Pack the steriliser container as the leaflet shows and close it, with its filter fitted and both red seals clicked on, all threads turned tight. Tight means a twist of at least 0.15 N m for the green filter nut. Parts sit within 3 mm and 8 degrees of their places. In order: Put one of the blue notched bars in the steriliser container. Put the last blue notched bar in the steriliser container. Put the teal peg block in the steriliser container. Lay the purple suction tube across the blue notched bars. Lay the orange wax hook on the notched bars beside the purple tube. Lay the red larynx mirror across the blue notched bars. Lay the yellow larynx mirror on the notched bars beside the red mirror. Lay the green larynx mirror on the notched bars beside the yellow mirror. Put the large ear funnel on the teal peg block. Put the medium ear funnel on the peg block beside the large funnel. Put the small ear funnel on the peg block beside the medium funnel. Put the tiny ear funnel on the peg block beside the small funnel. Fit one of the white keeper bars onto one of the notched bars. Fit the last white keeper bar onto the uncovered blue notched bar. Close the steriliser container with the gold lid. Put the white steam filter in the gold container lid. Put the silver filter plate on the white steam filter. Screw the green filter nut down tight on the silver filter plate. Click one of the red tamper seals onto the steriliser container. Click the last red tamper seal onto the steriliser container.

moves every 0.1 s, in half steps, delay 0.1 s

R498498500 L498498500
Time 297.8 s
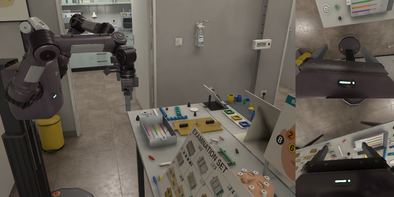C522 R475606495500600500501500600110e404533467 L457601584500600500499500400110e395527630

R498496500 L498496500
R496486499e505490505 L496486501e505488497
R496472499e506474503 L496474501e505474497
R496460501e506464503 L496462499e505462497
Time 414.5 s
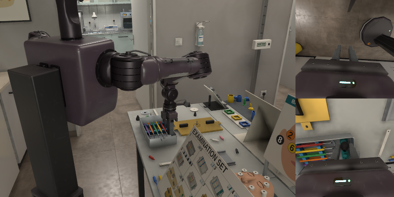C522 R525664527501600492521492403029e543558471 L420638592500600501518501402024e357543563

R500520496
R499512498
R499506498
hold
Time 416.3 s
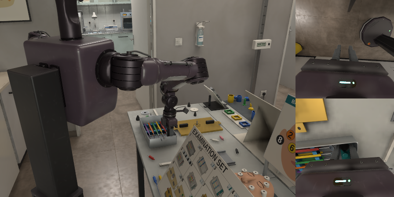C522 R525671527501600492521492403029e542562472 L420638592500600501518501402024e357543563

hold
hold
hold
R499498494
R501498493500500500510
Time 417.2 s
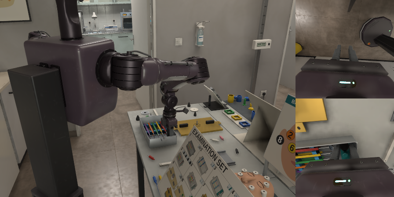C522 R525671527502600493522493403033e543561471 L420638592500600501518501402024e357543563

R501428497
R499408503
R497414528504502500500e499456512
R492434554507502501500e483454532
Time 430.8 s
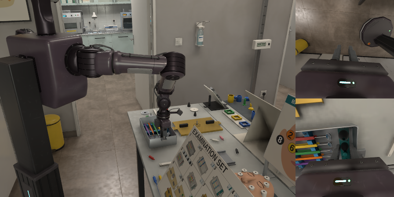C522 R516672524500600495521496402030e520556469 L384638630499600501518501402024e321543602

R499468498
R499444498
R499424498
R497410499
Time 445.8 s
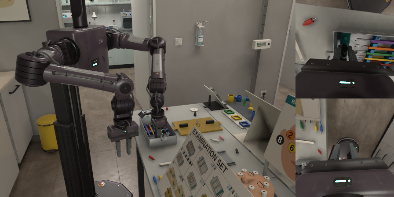C522 R470640450496600499410496457030e407545432 L508668523500600499479501598021e511558586

L498506500
L498510502500500500500
L498510502
L498510502
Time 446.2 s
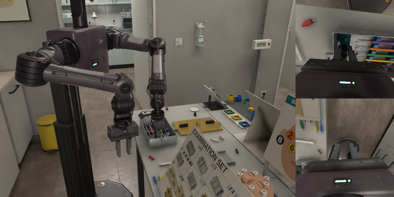C522 R470640450496600499410496457030e407545432 L508671523499600498480501598021e511560586

L498510502
L498506502
L498498502
hold
hold
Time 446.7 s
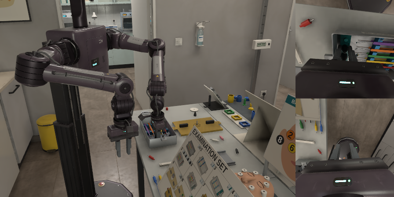C522 R470640450496600499410496457030e407545432 L508672523499600498480501598021e510560586

hold
hold
hold
L498498502500500500510
L498498502500500500505
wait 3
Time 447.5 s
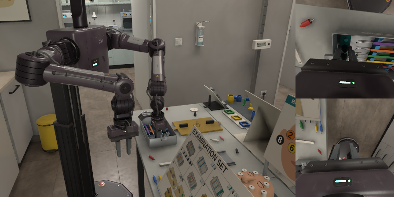C522 R470640450496600499410496457030e407545432 L508672523499600499480501598030e510560586

L500486500
L500468502500500500514
L501438504
L499412506
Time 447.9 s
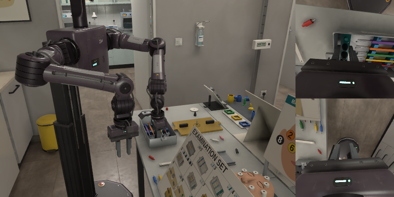C522 R470640450496600499410496457030e407545432 L508667523499600498480501598026e511556588

L512412522500502500500
L531432543500508500500
L551464566500512500500
L569490585500516500500e508476564
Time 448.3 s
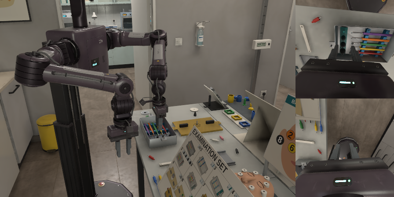C522 R470640450496600499410496457030e407545432 L513650529499600498484502599040e514547599

Re509500502 L578504597502518500500e507480568
L578504597500518500500e503484569
L578504597500518500500
L576506598502518500500
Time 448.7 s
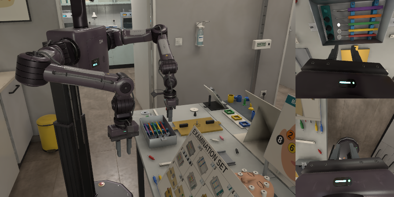C522 R470640450496600499410496457030e407545432 L530651549499600498497502600040e515542614

L575506596502516500500
L577506595500518498500
L578506597500518498500e494514544
L578504597500518498500e493528540
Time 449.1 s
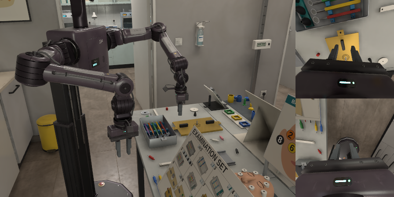C522 R470640450496600499410496457030e407544432 L547652570500600499511501599040e514543626

L576506598500518500500e496528531
L575506596500518500500e497528517
L575508592502518498500e500526502
L570514588502518498500e502528489
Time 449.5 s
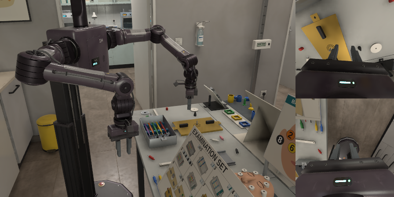C522 R470640450496600499410496457030e407545432 L564654591499600499524501597040e512549631

L554518567500514498500e506528480
L533528543500508500500
L514528520
L503522506
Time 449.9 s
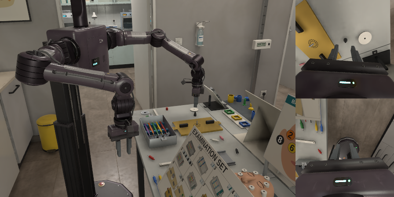C522 R470640450496600499410496457030e407544432 L575659604499600499532501595040e513554628

L498510500
hold
hold
hold
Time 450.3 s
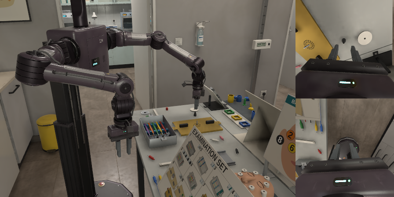C522 R470640450496600499410496457030e407544432 L575662604499600500532501595040e513555627

hold
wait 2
L496498499
hold
hold
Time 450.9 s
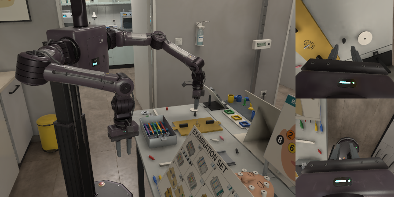C522 R470640450496600499410496457030e407544432 L575662604500600500532501595040e513555627

L492516500
L487534498
L488544500502500500500
L492544502
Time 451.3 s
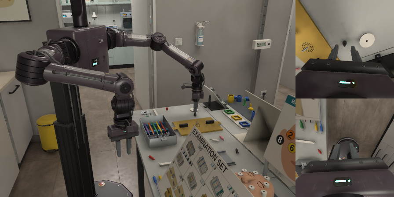C522 R470640450496600499410496457030e407544432 L574668603499600500532500595040e513559626

L496536501
L496526501
L496516501
L498506500
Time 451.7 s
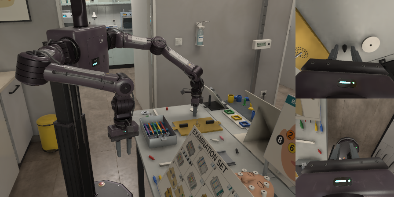C522 R470640450496600499410496457030e407544432 L574675603499600500532500595040e513563623

hold
hold
L496500501500500500460
hold
L496498501
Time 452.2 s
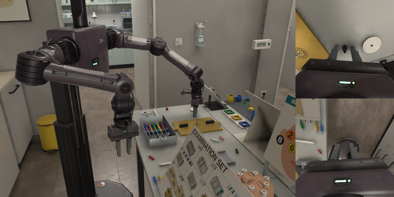C522 R470640450496600499410496457030e407544432 L574675603499600500532500595040e513564622

hold
hold
hold
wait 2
L496468503
